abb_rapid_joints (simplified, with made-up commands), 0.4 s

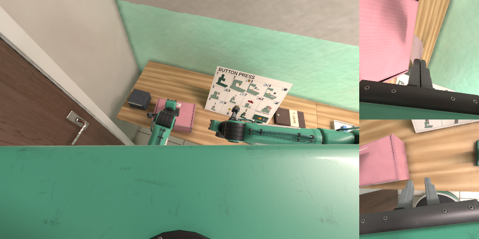R joints 35 52 -86 124 11 -66 100, 416 -183 991, 47 12 -87, -18 -96 -23, 22. L joints -8 -9 -21 101 -20 -47 101, 544 29 985, 76 -14 -64, 63 -11 77, 0. Torso joints 926. Base. Camera 115 -3 1695, 43 0 -90, 0 -100 0
T_ROB_R: MoveAbsJ [34.6,51.8,-85.8,123.7,10.7,-65.5,99.6], v10, fine, tool0;
T_ROB_R: g_MoveTo 22.1;
T_ROB_L: MoveAbsJ [-7.8,-9.3,-20.6,101.4,-19.5,-47.3,100.5], v10, fine, tool0;
T_ROB_L: g_MoveTo 0.0;
Set_torso [925.8];
Set_base [0.0,0.0,0.0];

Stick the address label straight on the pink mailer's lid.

T_ROB_R: MoveAbsJ [34.6,51.9,-85.8,123.7,10.6,-65.5,99.6], v10, fine, tool0;
T_ROB_L: MoveAbsJ [-7.8,-9.2,-20.5,101.3,-19.2,-47.2,100.4], v10, fine, tool0;
Set_base [-0.2,0.0,0.0];
